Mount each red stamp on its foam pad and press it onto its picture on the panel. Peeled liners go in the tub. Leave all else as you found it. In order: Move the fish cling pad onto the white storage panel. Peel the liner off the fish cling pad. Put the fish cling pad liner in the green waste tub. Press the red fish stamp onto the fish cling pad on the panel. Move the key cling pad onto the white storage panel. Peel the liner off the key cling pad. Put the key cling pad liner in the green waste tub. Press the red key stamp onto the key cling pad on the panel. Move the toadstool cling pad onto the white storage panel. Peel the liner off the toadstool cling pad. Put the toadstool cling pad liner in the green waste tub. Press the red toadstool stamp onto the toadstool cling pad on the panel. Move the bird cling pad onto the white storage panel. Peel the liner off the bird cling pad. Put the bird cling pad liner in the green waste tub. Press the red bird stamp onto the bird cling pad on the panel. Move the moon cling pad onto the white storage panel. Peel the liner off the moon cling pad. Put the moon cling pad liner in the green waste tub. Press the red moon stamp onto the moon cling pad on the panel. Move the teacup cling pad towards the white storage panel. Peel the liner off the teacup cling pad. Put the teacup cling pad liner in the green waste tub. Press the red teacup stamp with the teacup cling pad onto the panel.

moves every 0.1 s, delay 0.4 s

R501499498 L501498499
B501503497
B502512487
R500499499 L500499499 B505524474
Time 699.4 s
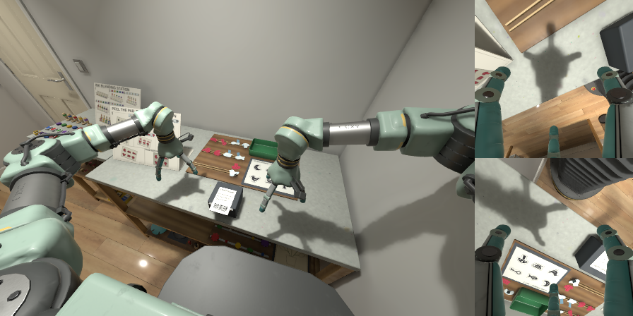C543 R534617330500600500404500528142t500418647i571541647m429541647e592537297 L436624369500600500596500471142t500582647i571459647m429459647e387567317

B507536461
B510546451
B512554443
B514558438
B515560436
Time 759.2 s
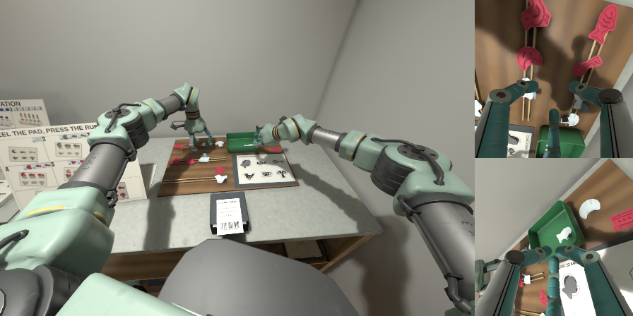C543 R522610400459564565534577446005t500489645i509505644m491505644e583561304 L453621404500600500429500570056t500536647i531482647m469482647e426558337

R481480429490480488500t500499501
R481481429490480488500
R481480429490479488500
R481480429491479488500
R480480429491480488500
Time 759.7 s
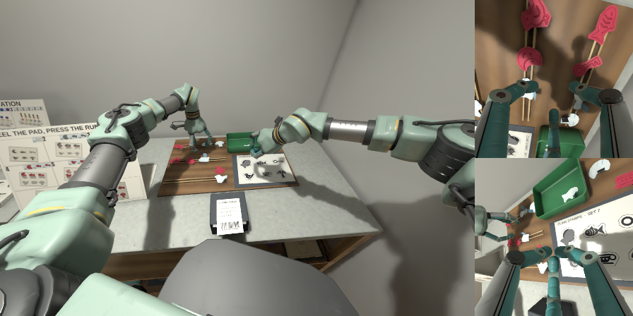C543 R515603371456576548557565450008t500487646i510506645m490506645e593545298 L453621404500600500429500570056t500536647i531482647m469482647e426558338

R480481429491481488500
R480481429492482489500
R482482433493484491500
R483484439494487493500e484475496
R487486448495491494500e486479497
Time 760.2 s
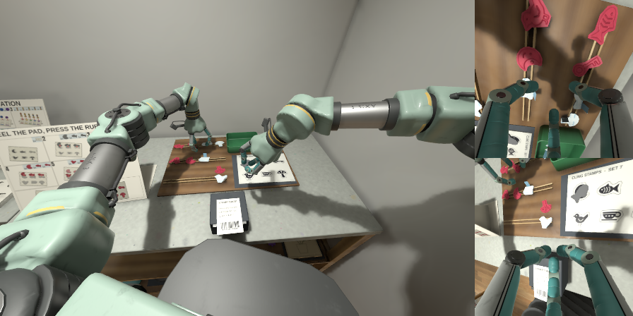C543 R507595342460588526579548462011t500486647i512507647m488507647e593530295 L453621404500600500429500570056t500536647i531482647m469482647e427558338

R489489459496493496500e488484498
R493492470497495497500
R496495483
hold
R500498497500500500500
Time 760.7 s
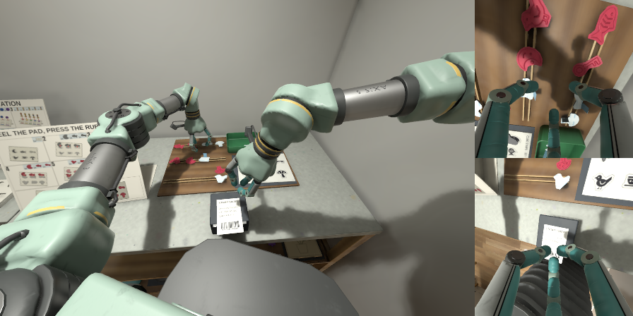C543 R500589317467594511590535474011t500486647i512507647m488507647e586518293 L453621404500600500429500570056t500536647i531482647m469482647e427558338

hold
hold
hold
L499498497 B500500499
L497498497 B500500498
L494498496500499500500 B500500495
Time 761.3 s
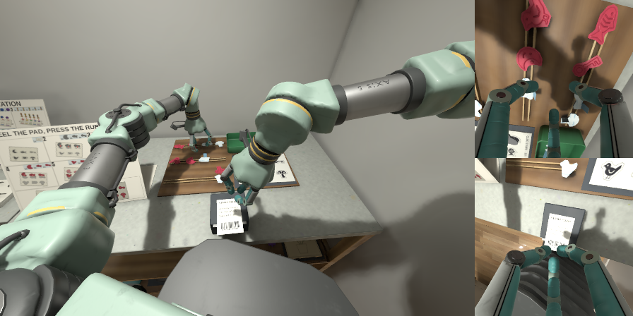C543 R499588311469595508592533477011t500486647i512507647m488507647e584515292 L453621404500600500429500570056t500536647i531482647m469482647e427558338

L491498496 B500500493
L488498495500498500500 B500501491
L485498494500497501500 B499501489
L482499493500497501500 B499501487
L479499491500496500500 B499501485
L478498490500496500500 B500501483
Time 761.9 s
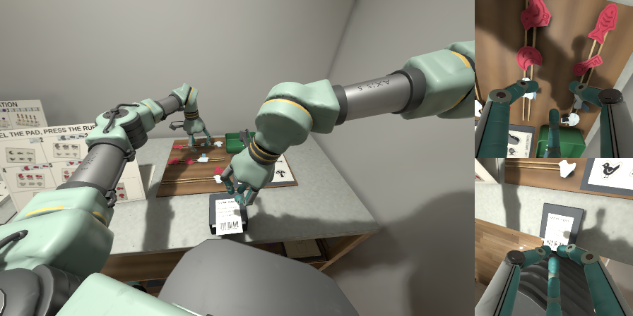C543 R499588311469595508592533477011t500486647i512507647m488507647e584515292 L451621404500600500428500570056t500536647i531482647m469482647e425558337

L475498490500496500500 B500501481
L473498489500495500500 B499501480
L471498488500495500500 B499501478
L469498487500494500500 B499501477
L468498486500494500500 B499501476
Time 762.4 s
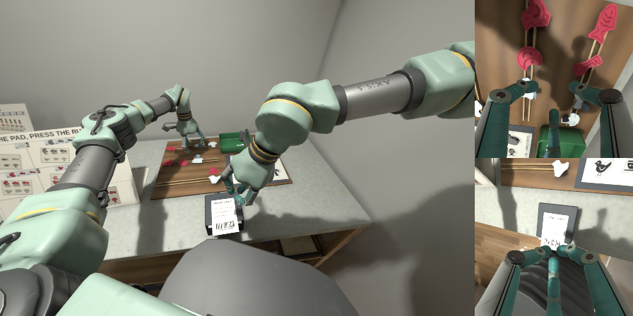C543 R499588311469595508592533477011t500486647i512507647m488507647e584515293 L443621402500600500425500566056t500536647i531482647m469482647e418558335

L467499485500494500500 B499501475
L466498484500494500500 B499501474
L466498483500494500500 B499502474
L466498482500494500500 B499502474
L466498481500494500500 B500502474
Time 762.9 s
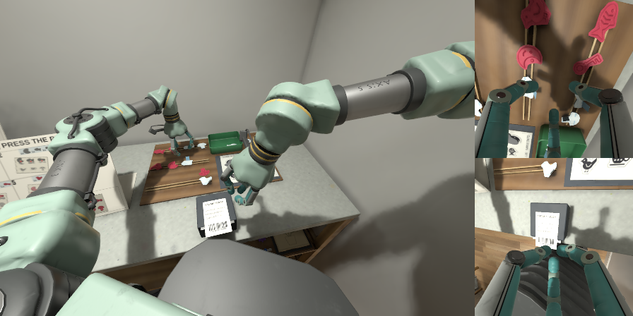C543 R499588311468595508592533477011t500486647i512507647m488507647e584515292 L431621397500600500421500561056t500536647i531482647m469482647e407558331

L466498481500494500500 B500501474
L467498481500494500500 B499501474
L468498480500494500500 B499501474
L469498479500494500500 B499501475
L469498480500494500500 B499501476
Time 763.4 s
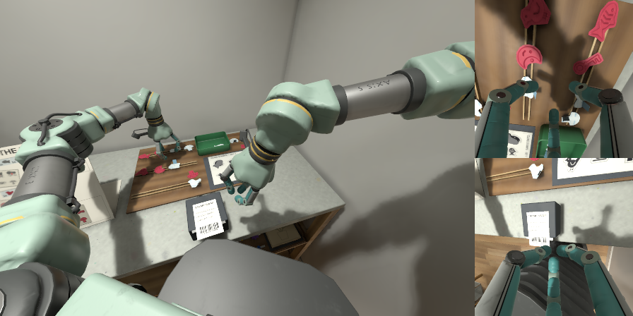C543 R499588311469595508592533477011t500486647i512507647m488507647e585515293 L417621391500600500416500553056t500536647i531482647m469482647e395558323

L471499481499494500500 B499501477
L473498482500494500500 B499502478
L476498482500495500500 B499501480
L477498483500496500500 B499501481
L479498483500496500500 B500501483
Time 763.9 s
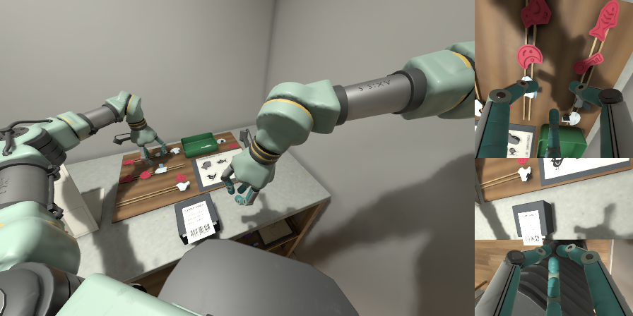C543 R499588311468595508592533477011t500486647i512507647m488507647e585515293 L403621384500600500411500546056t500536647i531482647m469482647e385558315

L482498485500496500500 B500501484
L484499486500496500500 B500501486
L487499488 B499501488
L489498489500498500500 B499501491
L491498491500498500500 B500500493
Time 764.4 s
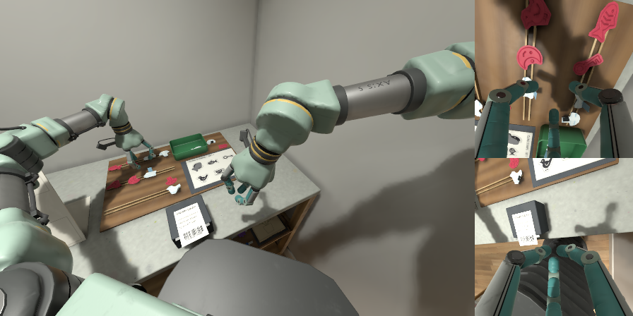C543 R499588311468595508592533477011t500486647i512507647m488507647e585515293 L393621377500600500408500540056t500536647i531482647m469482647e378558308

L494498493 B500500495
L497498496 B500500497
hold
hold
hold
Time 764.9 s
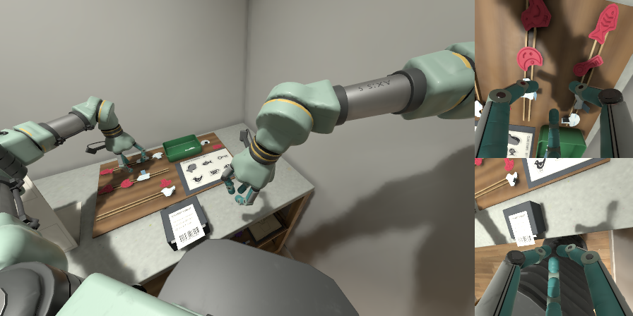C542 R499588311469595508592533477011t500486647i512507647m488507647e585515293 L387621372500600500407500536056t500536647i531482647m469482647e374558303

hold
hold
hold
Re499501501 Le502495503
hold
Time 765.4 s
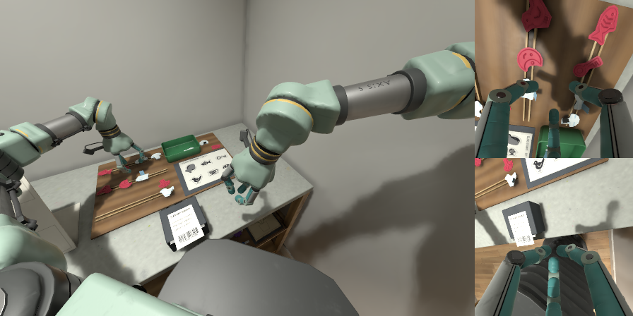C543 R499588311469595508592533477011t500486647i512507647m488507647e585515293 L386621372500600500406500535056t500536647i531482647m469482647e374558302

Re499501501 Le503488504
hold
Le504486504
Le504487504
Le504486504
Le504487503
Le505486505
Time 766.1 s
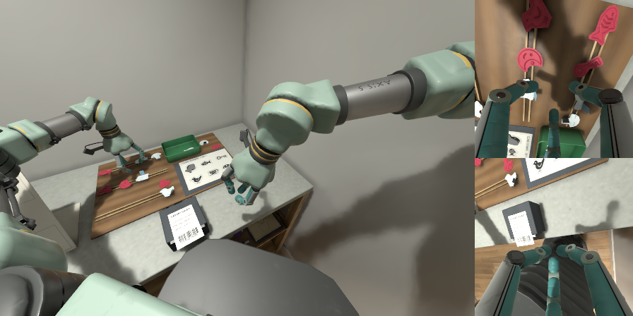C543 R499588311469595508592533477011t500486647i512507647m488507647e585515293 L386621372500600500406500535056t500536647i531482647m469482647e374555302

Le506484506
hold
hold
hold
hold
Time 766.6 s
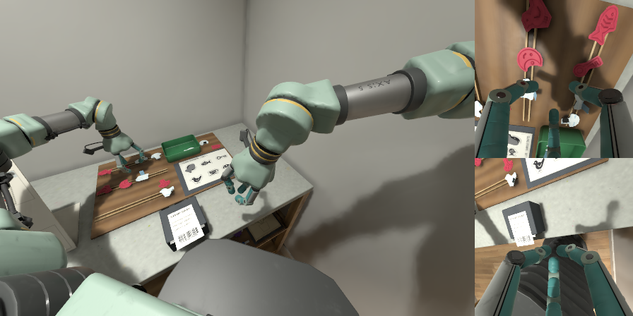C543 R499588311469595508592533477011t500486647i512507647m488507647e585515293 L386621372500600500406500535056t500536647i531482647m469482647e375550302

L492497499
L482496500
L469495500e499508501
L461495501e499513501
L453497501
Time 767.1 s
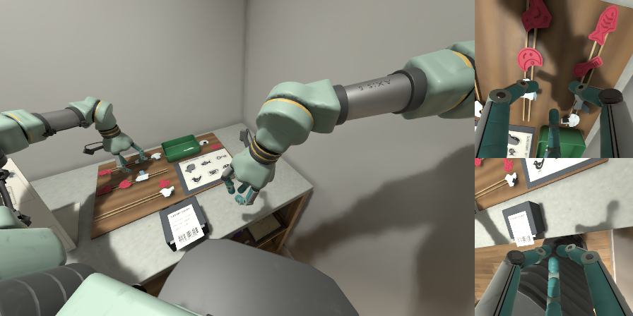C543 R499588311469595508592533477011t500486647i512507647m488507647e585515293 L386621372500600500406500535056t500536647i531482647m469482647e375547303

L449498501
L451499501
L456500502500501501500
L465501501
L473501500
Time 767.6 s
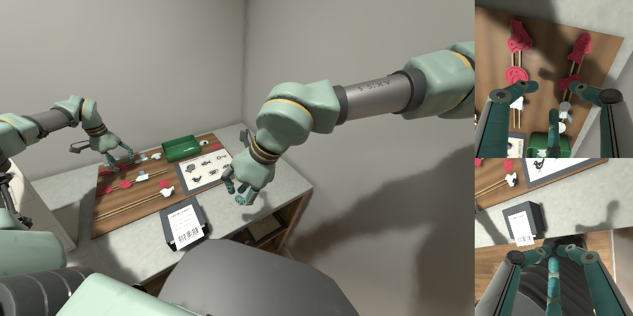C543 R499588311469595508592533477011t500486647i512507647m488507647e585515293 L372621373500600500406501535056t500536647i531482647m469482647e375550302

L484500499
hold
hold
hold
hold
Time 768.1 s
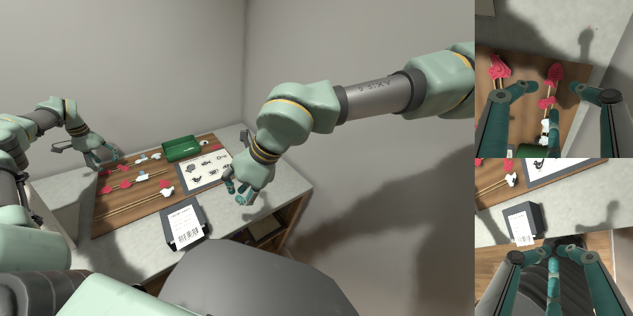C543 R499588311469595508592533477011t500486647i512507647m488507647e585515292 L355622374500600500407500536056t500536647i531482647m469482647e378552307

hold
hold
L502498499
hold
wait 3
L500504496t500495500i495503500m504502500
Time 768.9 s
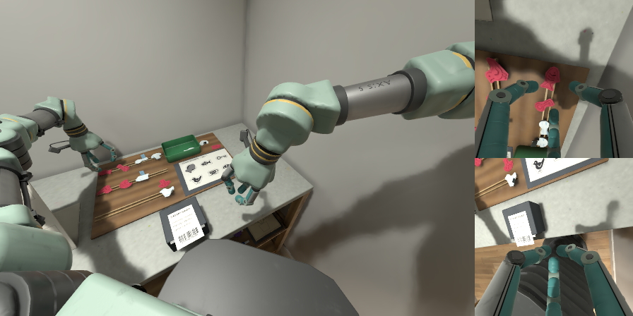C543 R499588311469595508592533477011t500486647i512507647m488507647e585515293 L354622374500600500407500536056t500536647i531482647m469482647e379553308

L500510494501500500500
L500516493t500495500m504502500
L500518494501501500500t500496500i496502500m504502500
L500515496t500496499i495503499m504502499
L501512497t500498500i498501500m502501500
L501506498t500497499i496502499m503502499
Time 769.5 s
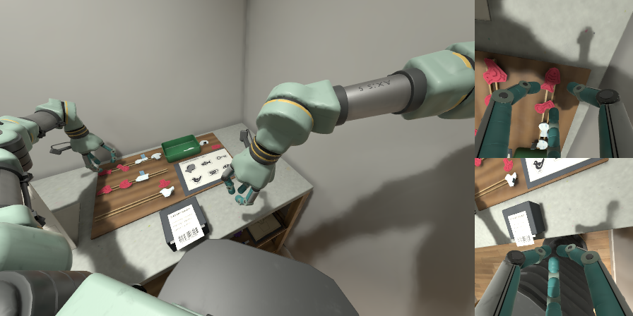C543 R499588311468595508592533477011t500486647i512507647m488507647e585515292 L354624373500600500407500536048t500532647i528484647m472484646e378553308

Lt500500501i501500500m500500501
L501499498
Lt500497501i497502501m502501501
Lt500495500i496502500m504503500
Lt500494500m505503500
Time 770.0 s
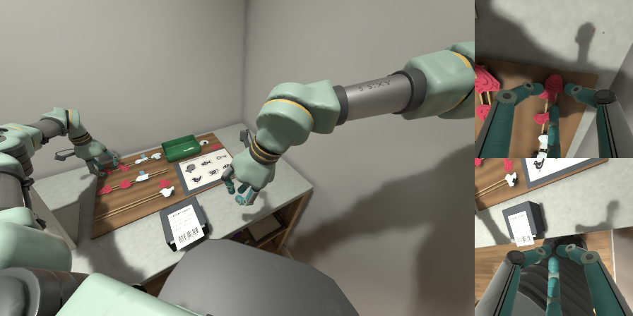C543 R499588311469595508592533477011t500486647i512507647m488507647e585515292 L354630373500600500407500536039t500527646i523486646m476486646e378556307

Lt500494500i495503500m505503500
Lt500494500i496502500m505503500
Lt500494500i496502500m505503500
Lt500494500i495503500m506503500
Lt500499499i499501499m506503499
Lt500496498i496502498m504502498
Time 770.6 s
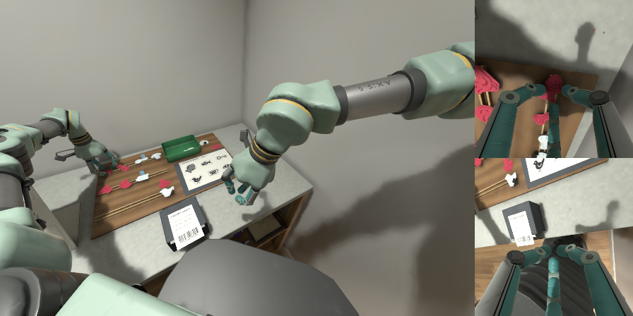C543 R499588311469595508592533477011t500486647i512507647m488507647e585515293 L354630373500600501407500537030t500522647i520489647m480488647e378556307

Lt500493496i492505495m508505495
Lt500489496i487507494m512507494
Lt500489495i486508493m512507493
hold
hold
L501491498500501500500
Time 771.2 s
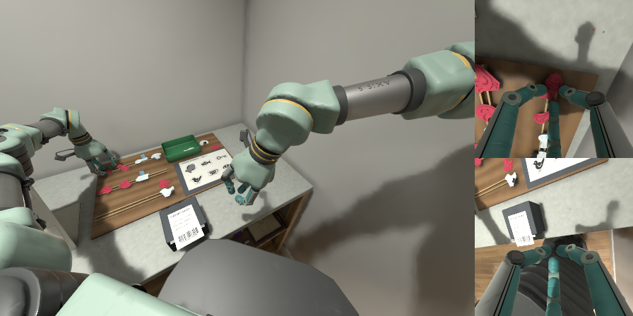C543 R499588311469595508592533477011t500486647i512507647m488507647e585515293 L354630373500600501407500537024t500518647i519489647m483490647e378556307

L502481498500503500500
L507469498500508500500
L515462497500514500500
L533465497500523500500
L550473497500530500500
L565485496500538500500
L571492496500544500500
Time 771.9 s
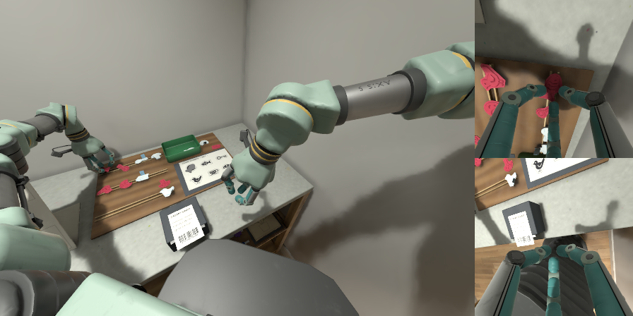C543 R499588311469595508592533477011t500486647i512507647m488507647e585515292 L354624373500600501409500541024t500518647i519488647m483490647e377554306

L572497496500548500500
L571498497500549500500
L569498497499550499500e512492515
L568498496499549499500e514489516
L567498496499550499500
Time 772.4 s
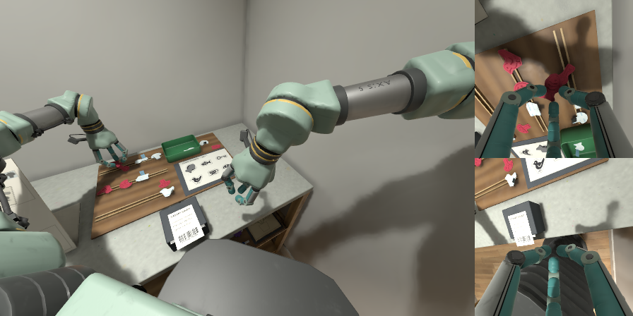C543 R499588311468595508592533477011t500486647i512507647m488507647e585515293 L376616372500600501439499579024t500518647i519488647m483490647e373550301

L568498496500549500500
L570498496500549500500
L572499496500549500500
L572500496500546499500
L570502497500542499500
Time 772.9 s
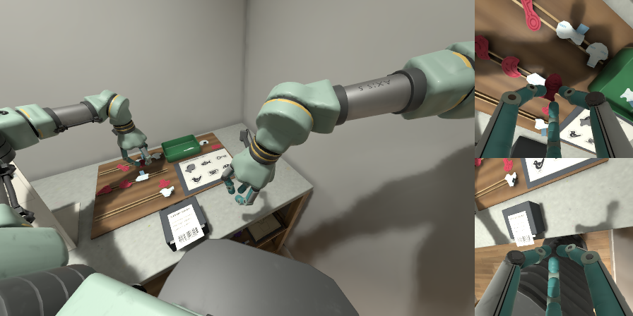C543 R499588311469595508592533477011t500486647i512507647m488507647e585515293 L404616371500600500506500600024t500518647i519488647m483490647e377546305

L563505497500534499500
L555507497500527500500
L543507497500519500500
L532506497500513500500
L519503498
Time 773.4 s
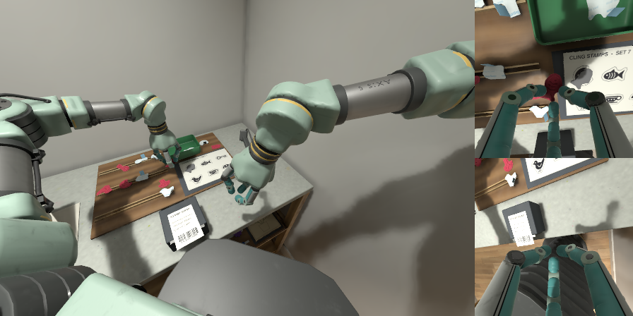C543 R499588311469595508592533477011t500486647i512507647m488507647e585515292 L433617370500600500566500575024t500518647i519488647m483490647e388543316

L509501499500503499500
hold
hold
hold
hold
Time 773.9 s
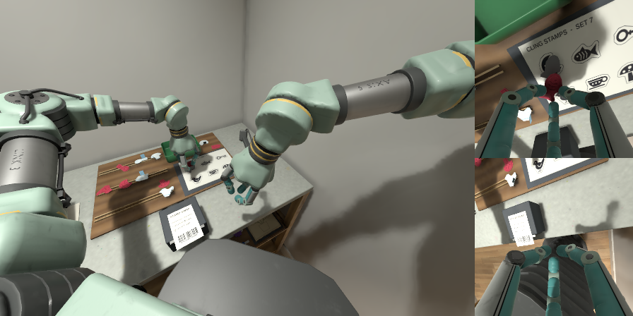C543 R499588311469595508592533477011t500486647i512507647m488507647e584515292 L448620369500600499582501557024t500518647i519488647m483490647e397542323

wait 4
L498500504
L497502510
L496508514
L496512515
L497516510
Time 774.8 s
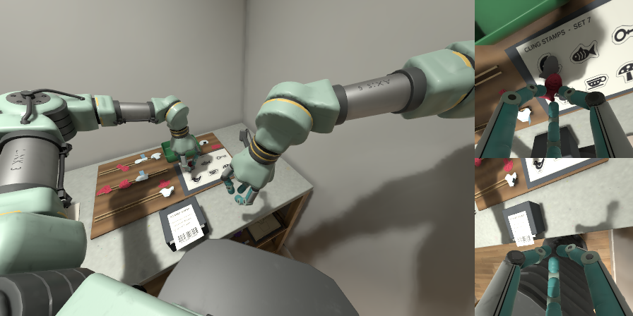C543 R499588311469595508592533477011t500486647i512507647m488507647e584515292 L448620369500600499582500557024t500518647i519488647m483490647e398543324

L499517505
L500515501501500500500e506507505
L500512499
L500508499
L501505499
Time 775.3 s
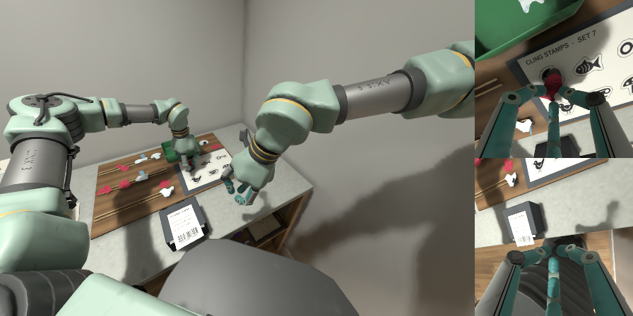C543 R499588311469595508592533477011t500486647i512507647m488507647e584515292 L447625375500600499582500557024t500518647i519488647m483490647e400545325

L501504499
L500503499
hold
hold
L500502499
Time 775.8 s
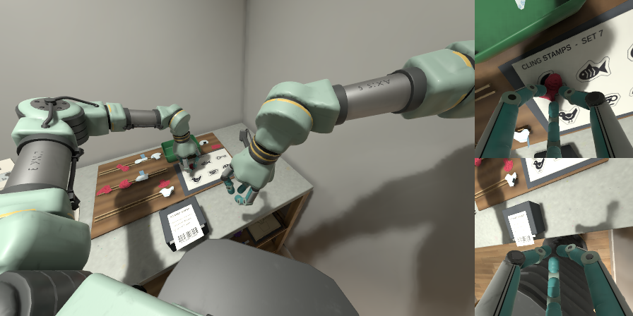C543 R499588311469595508592533477011t500486647i512507647m488507647e584515292 L447630375500600500582500557024t500518647i519488647m483490647e401547326

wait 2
L500496498500497500500
L500489499500493500500
L501482499500484500500
L502476500500474500500
L504476501500463500500
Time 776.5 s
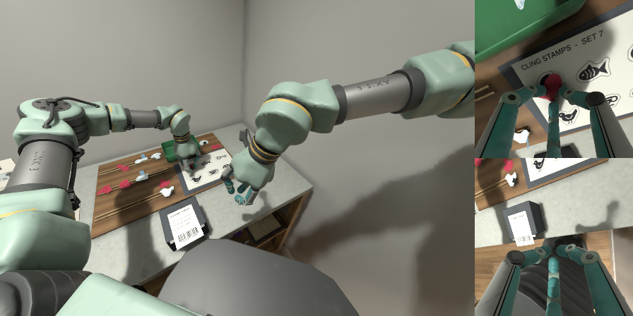C542 R499588312469595508592533477011t500486647i512507647m488507647e584515293 L447630376501600500582499557024t500517647i519488647m483489647e401547327

L506477503500456500500
L509481506500452500500
L511485508500451500500
L512490509500451500500
L513494509500451500500
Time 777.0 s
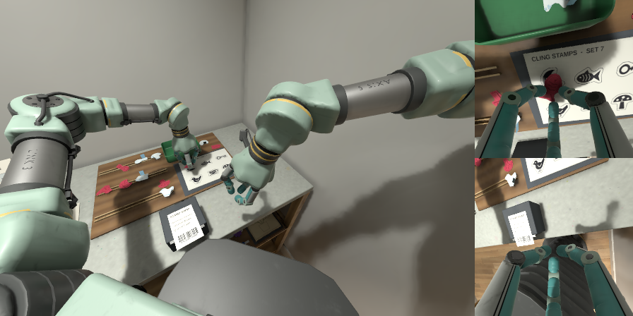C543 R499588311469595508592533477011t500486647i512507647m488507647e584515292 L447623376501600500560500580024t500517647i519488647m483490647e400545326

L514496510500451500500
L513498510500451500500
L514499511500451500500
L513500511500451500500e520502510
L514500512500451500500e522504511
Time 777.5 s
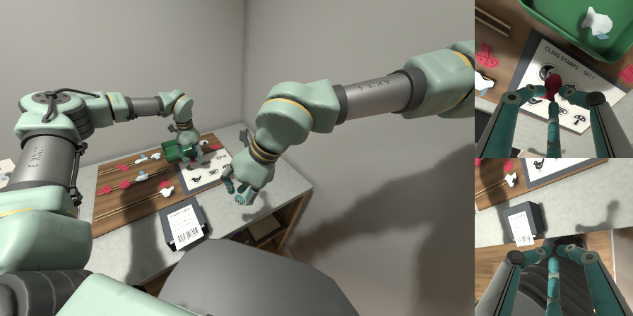C543 R499588311469595508592533477011t500486647i512507647m488507647e584515292 L452618380501600500494500600024t500517647i519488647m483490647e404544328

L515500512500451501500
L516500512500451500500
L517501513501453500500
L516501513501458500500
L515501512501466500500
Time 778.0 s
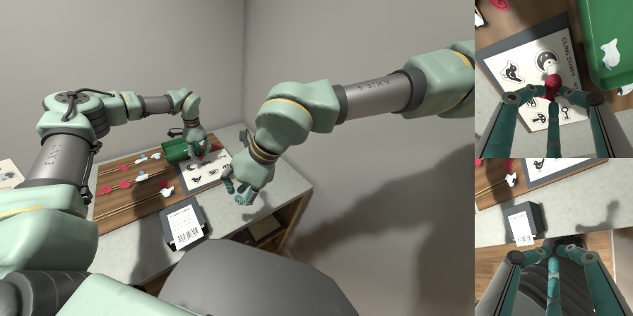C543 R499588311469595508592533477011t500486647i512507647m488507647e584515292 L457619385500600500431500572024t500517647i519488647m483490647e411545331

L510500507500478500500
hold
hold
hold
hold
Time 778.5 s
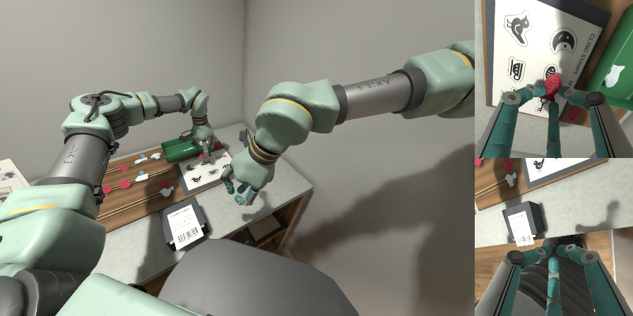C543 R499588311469595508592533477011t500486647i512507647m488507647e584515292 L463620391500600501402500520024t500517647i519488647m483490647e419548335

L501498499
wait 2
L499505496500501500500
L497511493500502500500
L496518491500503500500
L496520491500504500500
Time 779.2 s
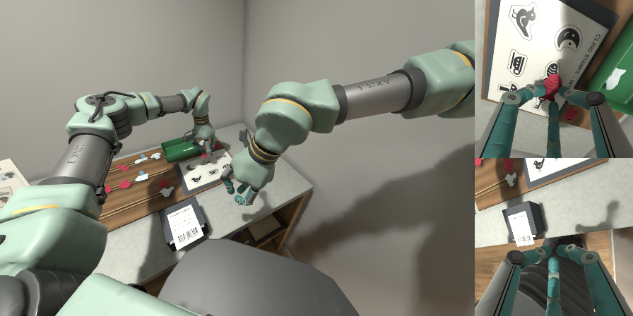C543 R499588311469595508592533477011t500486647i512507647m488507647e584515292 L464620391500600500401500515024t500517647i519488647m483490647e421549336

L497518493
L499514496
L500510498
L501507499
L501505499
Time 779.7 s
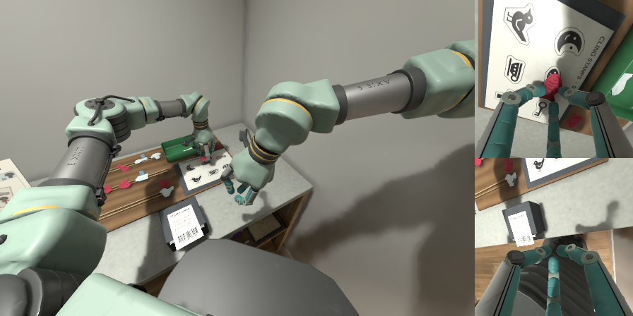C543 R499588311469595508592533477011t500486647i512507647m488507647e584515292 L463625389500600500402500518024t500517647i519488647m483490647e419551335

L501504498
hold
hold
L501504498t500490496i487509494m512507494
Lt500494497i491506495m508505496
